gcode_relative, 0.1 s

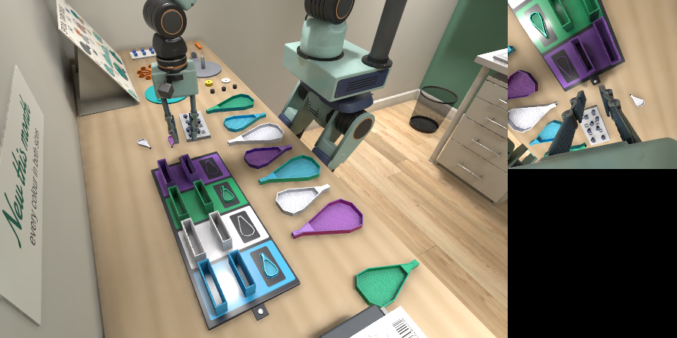R 521 101 79, 0 0 -100, 98 -22 0, 34. Base. Camera 658 733 543, -35 -64 -68, -89 46 3

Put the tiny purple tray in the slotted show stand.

G91 G1 X3.5 Y-24.1 Z-0.5 A0.1 B0.0 C-1.2 S34.0
